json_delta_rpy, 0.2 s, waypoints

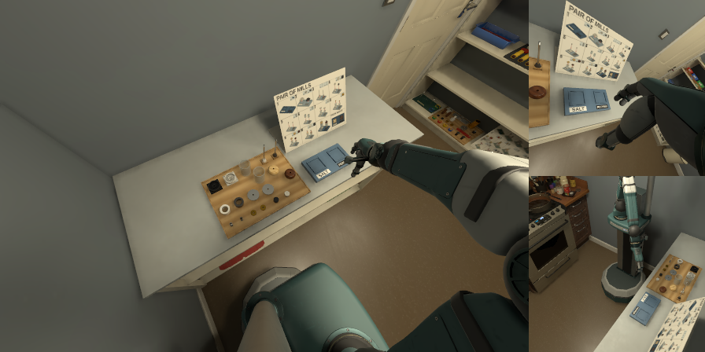R 419 405 301, 0 0 -100, 69 73 0, 78, tips 15 0 125, 24 93 126, 6 93 125. Base. Head 62 62. Camera -30 230 885, 22 42 -88, 88 -47 0

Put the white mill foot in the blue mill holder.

{"arm": {"position": {"x": -38.9, "y": 54.6, "z": -10.0}, "rotation": {"roll": 0.0, "pitch": 0.0, "yaw": 7.0}, "grip": 0.81, "thumb": {"thumb_x": 0.1, "thumb_y": -0.3, "thumb_z": -0.1}, "index": {"index_x": 0.0, "index_y": 0.5, "index_z": -0.1}, "middle": {"middle_x": 0.0, "middle_y": 0.2, "middle_z": 0.0}}, "base": {"forward": 0.1, "left": 0.0, "turn_left": 0.0}}
